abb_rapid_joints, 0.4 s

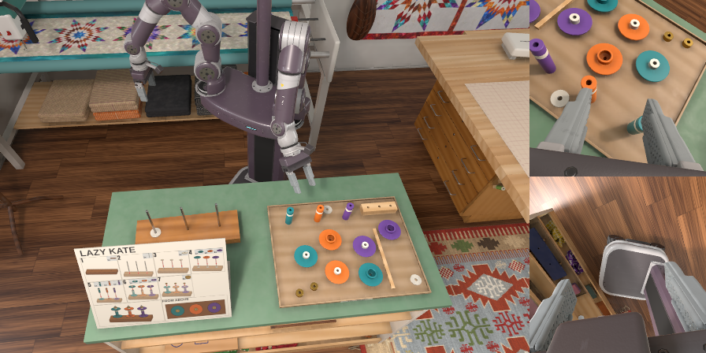R joints 58 -8 32 118 0 38 10, 204 -418 1031, 0 0 -100, -93 -38 0, 94. L joints 19 -9 33 137 -117 32 -24, 317 387 1041, 33 61 -72, 89 -46 1, 52. Torso joints 734. Base. Camera 993 588 2021, -53 -28 -80, -50 87 2
T_ROB_R: MoveAbsJ [57.8,-7.7,31.8,117.6,-0.2,38.3,10.2], vmax, fine, tool0;
T_ROB_R: g_MoveTo 94.0;
T_ROB_L: MoveAbsJ [18.7,-9.3,33.2,136.6,-116.8,32.2,-24.3], vmax, fine, tool0;
T_ROB_L: g_MoveTo 52.4;
Set_torso [733.6];
Set_base [0.0,0.0,0.0];

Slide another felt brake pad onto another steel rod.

T_ROB_R: MoveAbsJ [57.7,-7.8,31.7,117.6,-0.2,38.3,10.3], vmax, fine, tool0;
T_ROB_L: MoveAbsJ [38.1,-6.1,50.4,130.1,-143.9,39.9,-4.2], vmax, fine, tool0;
Set_base [0.1,0.2,0.0];
